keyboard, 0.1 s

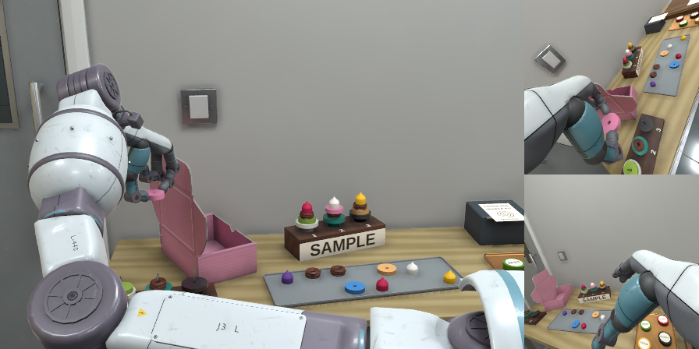R 529 350 1127, -77 62 13, -7 -29 95, 119, tips 21 -14 152, 30 130 154, 6 130 155. L -219 426 1190, 0 100 0, -51 0 -86, 21, tips 24 -29 133, 25 -86 135, 9 -54 88. Base. Camera 660, -1 31 95, 100 2 0

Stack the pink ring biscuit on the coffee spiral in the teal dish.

L> a1 f23 x1
